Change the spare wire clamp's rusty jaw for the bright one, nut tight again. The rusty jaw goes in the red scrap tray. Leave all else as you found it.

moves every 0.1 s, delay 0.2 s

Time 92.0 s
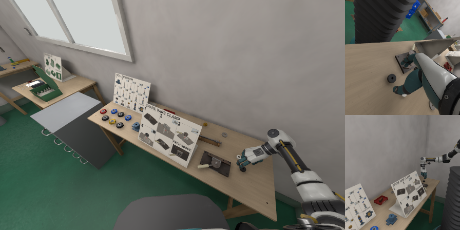C545 R603671318500600500401500485073t515503624i524590625m506590625r491540566l478539560e600605253

hold
hold
R499507499t500505500i500495500m500495500
R498517499
R498526499t500505500i500495500m500495500
R498528500t500505500i500495500m500495500
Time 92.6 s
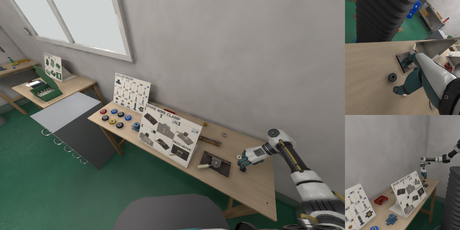C545 R604672318500600500401500484071t515504624i524590625m506590625r491540566l478539560e600605254

R499527499i500495500m500495500
R499521500t500504500i500495500m500495500
R499511499t500504500i500495500m500495500
Rt500504500i500495500m500495500
R499499499t500504500i500495500m500495500
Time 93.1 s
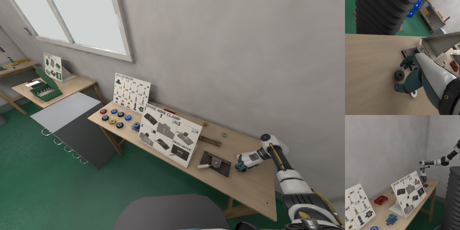C545 R603686317500600500401500485055t515511624i524581625m506581625r491540566l478539560e592611259

Rt500504500i500495500m500495500
Rt500504500i500495500m500495500
Rt500504500i500495500m500495500
Rt500504500i500495500m500495500
Rt500504500i500495500m500495500
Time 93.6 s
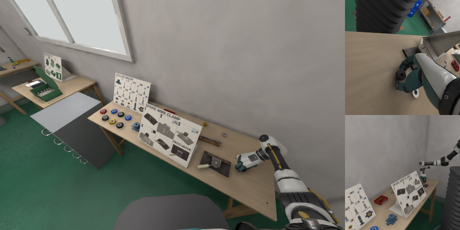C545 R603687317500600500401500484040t515517624i524573625m506573625r491540566l478539560e591612260

Rt500504500i500495500m500495500
Rt500505500i500495500m500495500
Rt500505500i500495500m500495500
Rt500501500i500499500m501500500
Rt500506499i499497499m500498499l500500499
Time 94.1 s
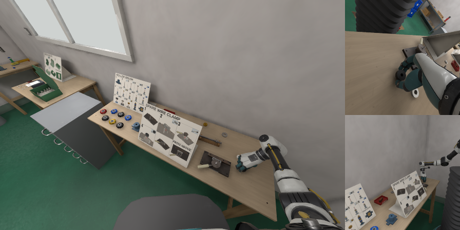C545 R603687317500600500401500484029t515522625i524566626m506566625r491540566l478539560e591612260

Rt501512497i499495498m500496498r499500497l501500497
Rt501516496i499493497m499493497
Ri499493498r500500497
Ri499491498m500492498r500500497l501501497
R499493500
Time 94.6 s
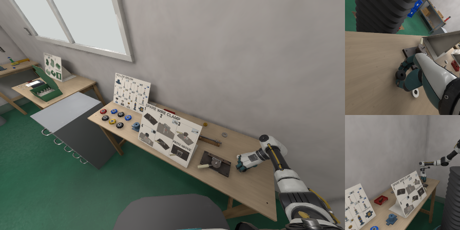C545 R603687317500600500401500484027t515524624i524566625m506565625r490540564l479539557e591612260

R499483500r500500497
R500472499m500493497r500501497l500500498
R500463499
R496461499t501515497r500501497l500500498
R490464500
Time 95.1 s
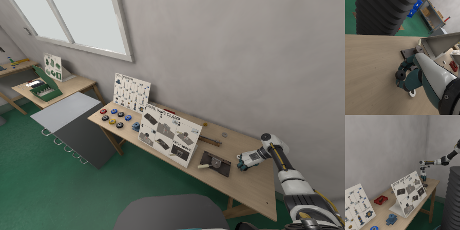C545 R603682317500600500401500484026t515524624i524565625m506565625r490540560l479540554e594610257

R478473502
R464482505500499501500r499501499l500501499
R451490506500498501500
R444495507
R443496507500498500500r500501499l500501499
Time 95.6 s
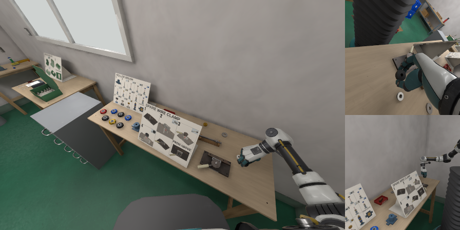C545 R596668319500600500401500484026t515523624i524565625m506564625r490541557l479540552e601604251

R443497507
R447498507500498500500
R453500506
R466504504
R481509502
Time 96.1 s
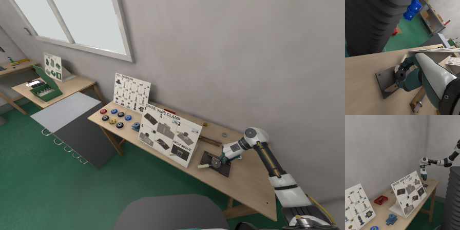C545 R567666322500600500402500481026t515523624i524565625m506564625r490543556l478542551e585619252

R492509500500499500500
R497505500
hold
hold
hold
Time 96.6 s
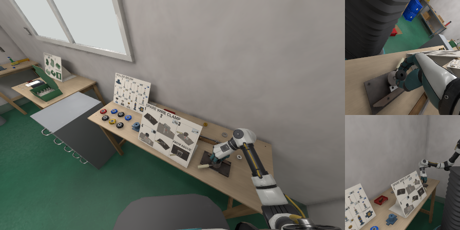C545 R560670323500600500402500480026t515523624i524565625m506564625r490543556l478542551e579623253

R500500499t502516497
R501502500
R501503500500502500500
R500503501500505500500
R500504500500506500500
R500504500500507500500
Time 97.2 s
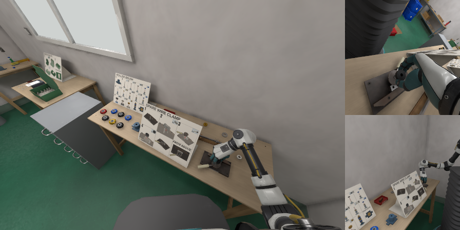C545 R561671323500600500402500482026t516524625i524565625m506564625r490543556l478542551e580623253

R499504499500507500500
R499503499501508500500
R499504499501507500500
R499504499500507500500
R499504499500507500500
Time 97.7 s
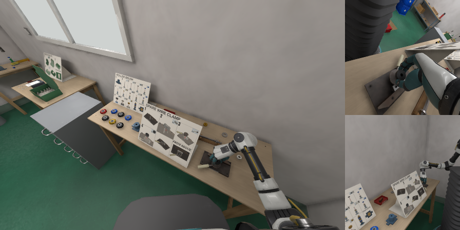C545 R561674323500600500400500493026t516523625i524565625m506564625r490543556l478542551e581623250

R499504500500508500500
R499503499500506500500
R499498499500500500500
R499498499500497500500
hold
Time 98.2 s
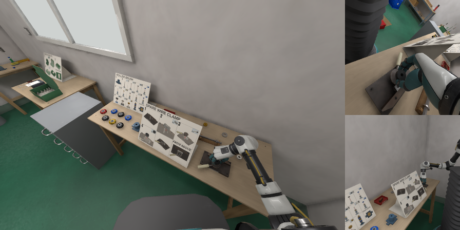C545 R561675323500600500400500504026t515523625i524564625m506565625r490543556l478542551e582623247

hold
hold
hold
R499499499500507500500
R499499499500515500500t503516496
R499499499500520500500
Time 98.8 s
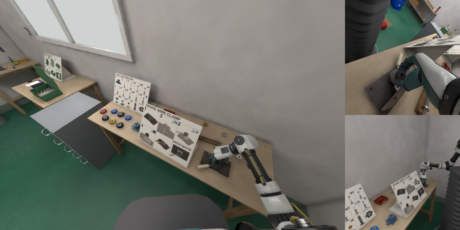C545 R561675323500600500400500502026t515523625i524564625m506565625r490543556l478542551e582623247

R499499499500521500500
R499499500500521500500
R499500500500519500500
R498500499500513500500
hold
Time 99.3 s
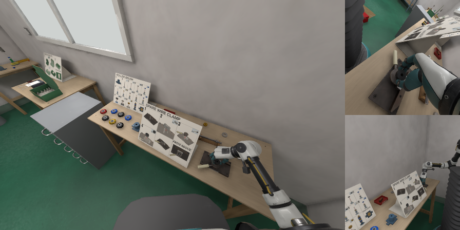C545 R561675323500600500406500534026t515524625i524564625m506565625r490543556l478542551e585621240

hold
hold
R499499500t505516496i498493498
hold
hold
hold
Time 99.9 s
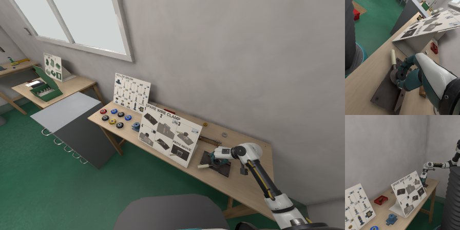C545 R561675324500600500409500541026t515524625i524564625m506565625r490543556l478542551e586620237

R499499500
hold
hold
hold
R499499499t502511498i499494499m500495499
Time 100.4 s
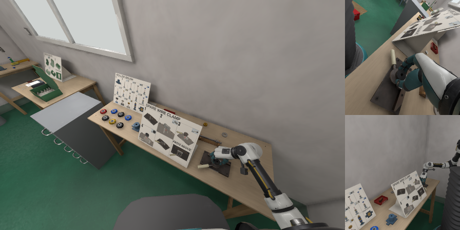C545 R561675324500600500409500541026t516524625i524565626m506565625r490543556l478542551e586620237

R499499498500499500500t501503500i500498500m500499500
Rt500499500i500501500m500501500
Rt500497500i500503500m500503500
R499498499500499500500t500495500i500507500m500506500
R501497499500498500500i500507500m500507500r500497503l500499501
R509497501t499499500r500498506l501498505
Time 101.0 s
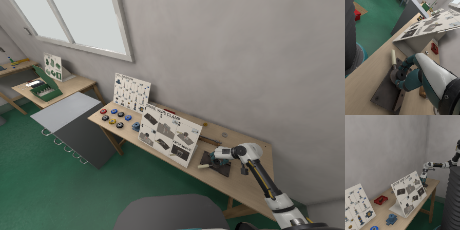C545 R561675323500600500409500540031t516521625i524567626m506568626r490543556l478542551e586620237

R517499504t499502500i500501500m500502500r500499505l500498504
R520499509r500500503l501498504
R514499514500500499500i499496499r500500502l501499505
R490500515i498489498r500500502l501500504
R467500512i498487498r500500502
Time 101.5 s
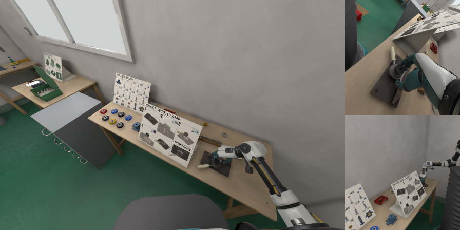C545 R567675325499600500408499539043t515520625i526583627m506574626r490540561l478539556e590617239

R466498498i499492499r500500502
R481497485i500500501r500500502l500500501
R488498477i500502501r500500502
R488499476t509507500
R504499473t511512500
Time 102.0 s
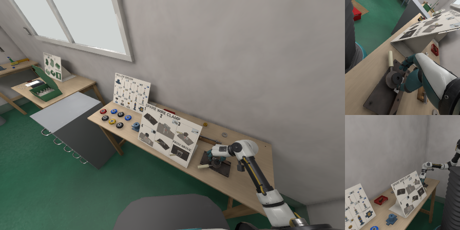C545 R558675325501600500408501539043t507514625i524571625m506573626r490540565l479539559e581624240

R524498474t510516499i500501500
R527498489t503506499
R515499509t499499500
R507500523t497497500
R510500527t497497500m498493498
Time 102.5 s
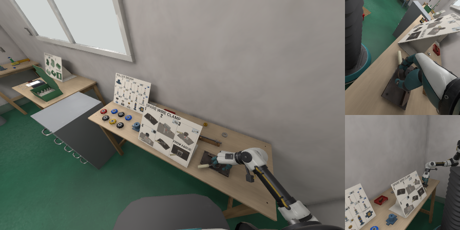C545 R563675317500600500408500539036t518524624i524573626m507578626r490540566l479539560e593614232

R514500525m497488498
R513500521m498488497
R491500517i498490499
R467500511i498487498m501501500
R465498498m501503501
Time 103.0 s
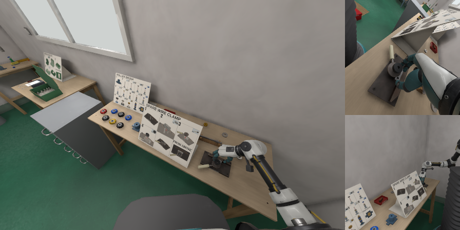C545 R568675327500600500408500539039t515521624i524580626m505570624r490540566l479539560e590617241

R480498484i500499500
R487499477t503504500i501503501m500502501
R488499476t509507500
R504498473t511512500
R525498474t509516500
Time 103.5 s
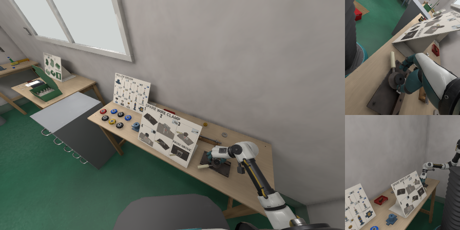C545 R557675323501600500408501539048t507509624i524572625m506572625r490540566l479539560e582623238

R528499489t502506500
R515500509t499500500
R507500523t497497500
R510500528m498493498
R514500525m498488498
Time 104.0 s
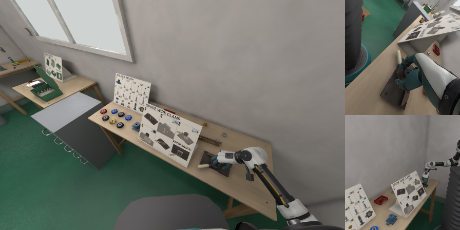C545 R564675319499600500408499538039t517523624i524573625m508581627r490540566l479539560e593615233

R513500521m498488497
R491500517i497490499
R467500511i498487499m500501500
R465499498i499492499m501503501
R480498484i500499500m501504501
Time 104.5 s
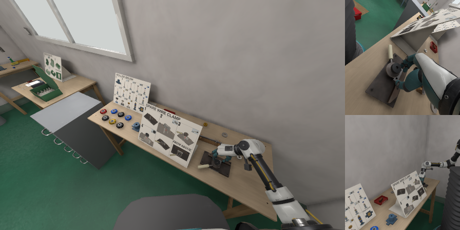C545 R564676328499600500408499539035t515521624i524574625m505569624r490540566l479539560e587619242

R487498477i500502500
R488499476t509507500
R504499473t512512500i500502500
R524498474t510516499
R528499489t503507499
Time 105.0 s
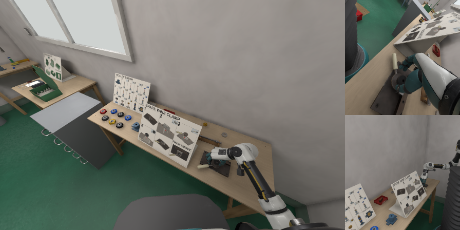C545 R555676321500600500408500539045t513512625i523572625m506573625r490540566l479539560e581623236

R516499509t498500500
R508500523t497497501m499497500
R510500528m498493499
R514501525t499498500m497488498
R513500521i499495500m499488498
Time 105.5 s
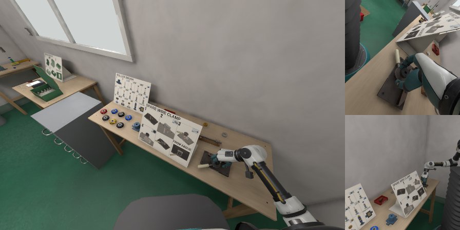C545 R564675321499600500408499538042t516522624i524575625m508582627r490540566l479539560e592616235

R491500516i498489500
R467500511i499487499m500501500
R464499498m500503501
R480497485i500500499m500504501
R487498477i500503500
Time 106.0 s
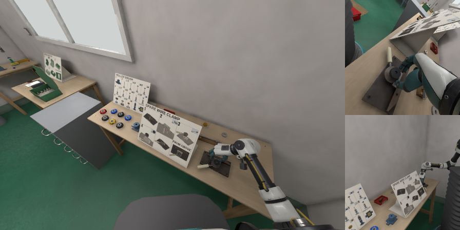C545 R559676329499600500408499539035t515520624i523570625m506570625r490540566l479539560e583622243

R488499476t509508500
R504499473t511513500
R525498474t508516500
R528499489t502506500
R516499509t499499500
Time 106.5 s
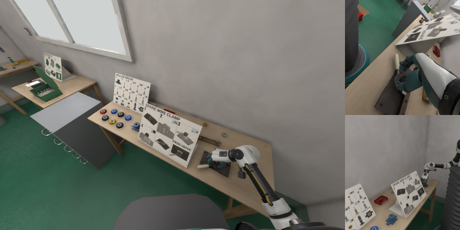C545 R558676318500600500408500539037t516520624i524572625m506573625r490540566l479539560e584622234

R507500523t497497500m500496499
R510500527m498492498
R514500525m498488497
R513500521m498488498
R491500517i498490500
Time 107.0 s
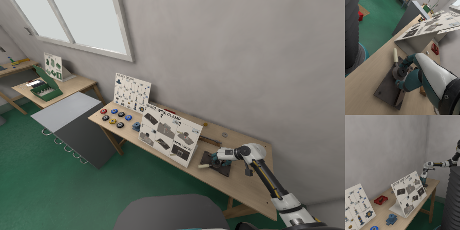C545 R566675323499600500408499538042t515521624i525580626m507578626r490540566l479539560e591617237

R467500511i498488499m500501500
R465499498m501504501
R480498484i500499500
R487498477t503503500i501502501
R488499476t510507500
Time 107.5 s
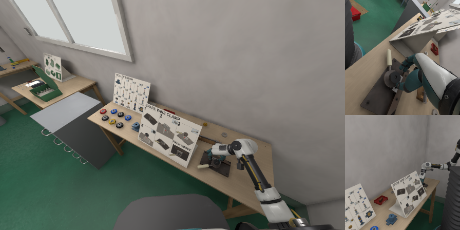C545 R558676328500600500408500539039t509517624i523570625m506572625r490540566l479539560e580624243

R504499473t512512500i500501500
R525499474t510516499
R528499489t502506500
R515499507t498500500
R503499514t497497500
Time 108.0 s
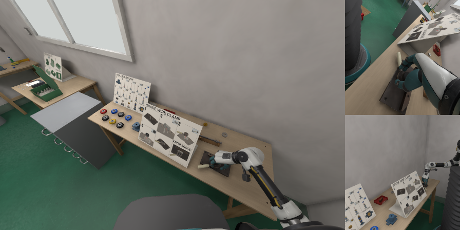C545 R562676316500600500408500539035t518523624i523572626m507574626r490540566l479539560e590618232

Rm498493499
R502500505m497490498
Rm497489498
Rm498488497
Rm498486497
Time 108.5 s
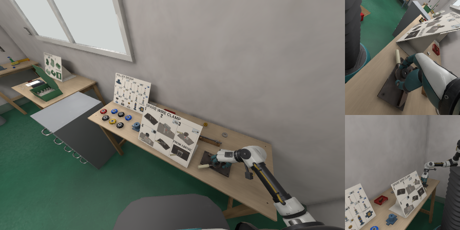C545 R564676319499600500408499538040t516521624i523572626m507580627r490540566l479539560e592616234

Rm499485496
R504500505m499483496
R507500514m499482495
R510500520m499481495
R514500520m499481494
R503500516m500485495
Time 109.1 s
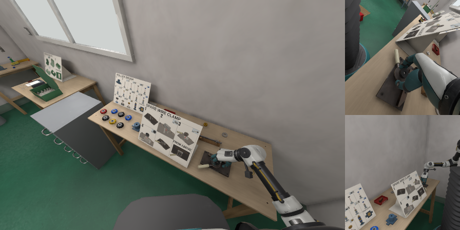C545 R564676321499600500408499538041t516521624i524574626m506579626r490540566l479539560e591617236

R481500512i499491499m500497499
R468499504i499490499m501509504
R475497492i500497499m501512504
R487498482i500501500m501510503
R488499479t504506500
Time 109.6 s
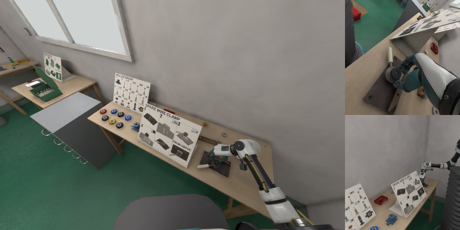C545 R560676328500600500408500539032t515520624i523572625m505563622r490540566l479539560e581623242

R495499477t508509500
R513498476t508513500
R523498484t505511499
R519499500t500502500
R509500515t498498500
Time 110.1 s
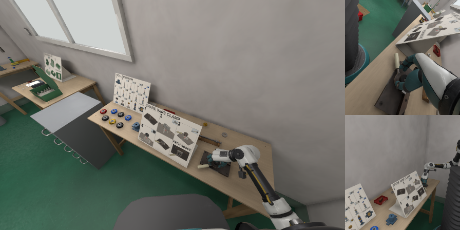C545 R559676319500600500408500539037t516521624i523572625m506573625r490540566l479539560e587620233

R508500522m499495499
R511500523m498492498
R513500521m498490498
R502500517m499491498
R480500513t500499500i498490499m500498500
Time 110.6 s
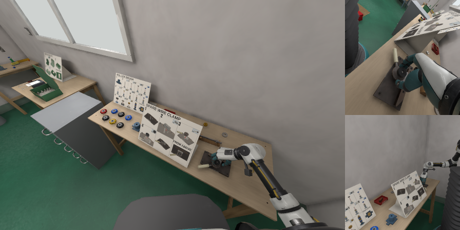C545 R565676323499600500408499538041t516522624i525578626m507577626r490540566l479539560e590618238

R469499504i499490499m500502501
R476498492i500497500
R487498482i500501500
R488499479t505505500
R495499476t511507501i500502500
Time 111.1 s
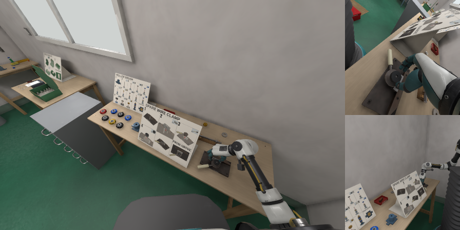C545 R559676327500600500408500539040t511516624i523570625m506572625r490540566l479539560e581624241

R512499472t516511501
R522498481t512514500
R518499499t502503499
R509500515t497498500
R508500523m500495499
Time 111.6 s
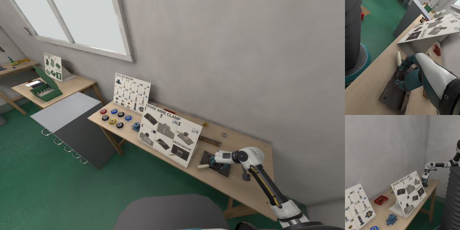C545 R562676317500600500408500539035t518523625i523573625m506574626r490540566l479539560e591617232

R512500525m499493498
R514500522m499490498
R503499518i498494500m499491498
R480499514i498489500m499497500
R469499504i499490499m500501500
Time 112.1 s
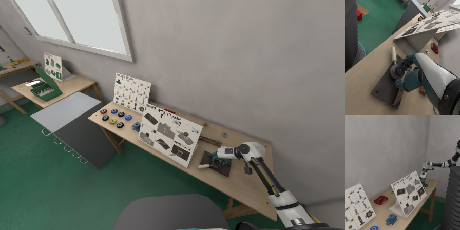C545 R566676325499600500408499538041t515521625i525581626m507573625r490540566l479539560e589618240

R476498491i500498500m500503501
R494498483i500501500
R504499484
R507499489t508507500i500502500
Rt506507500
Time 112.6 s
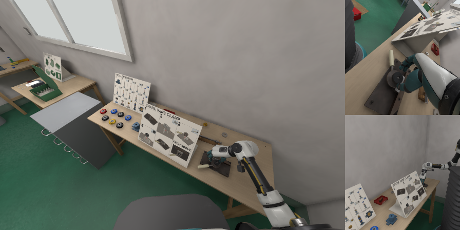C545 R559676325501600500408500539041t508516624i523571626m506572625r490540566l479539560e582623239

Rt503503500
R500499501t500499500
Rt498499500
Rt498505500i500494500m500495500
hold
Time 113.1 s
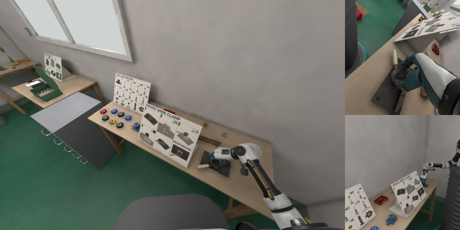C545 R561676323500600500408500539036t517522625i523573626m506572626r490540566l479539560e586621237

Rt500506500i500494500m500494500
Rt500500499i500494500m500494500
Rt500503499i500498499m500499499
Rt501518496i499492498m500493497r500500499l500500499
Rt503533489i498487495m500487494r500500497l501500497
